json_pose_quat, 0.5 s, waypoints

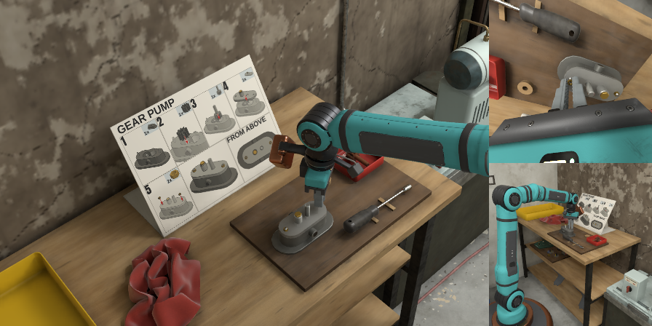R 685 -38 90, 0 0 -100, -23 97 0, 9. Camera 241 895 1190, 42 -60 -69, -85 -52 -7
{"arm": {"position": [0.685, -0.038, 0.090], "rotation": [0.002, -0.117, 0.993, 0.000], "gripper": 0.009}}

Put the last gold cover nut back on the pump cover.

{"arm": {"position": [0.686, -0.037, 0.085], "rotation": [0.001, -0.518, 0.855, 0.000], "gripper": 0.000}}
